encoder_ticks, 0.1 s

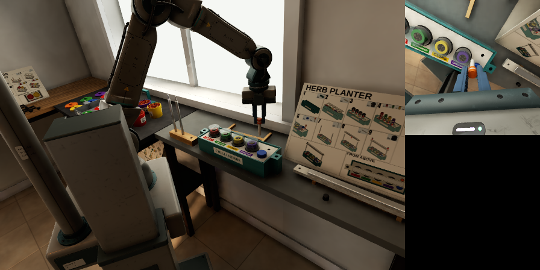R joints 68 26 -20 104 11 51 -64, 122 -486 190, 1 0 -100, -48 -88 -1, 17. Torso joints 570. Base. Camera -617 -125 624, 85 -17 -50, -27 -95 -14
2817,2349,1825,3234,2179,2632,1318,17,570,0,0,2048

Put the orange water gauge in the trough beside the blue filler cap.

2853,2406,1830,3211,2201,2598,1293,9,570,0,0,2048
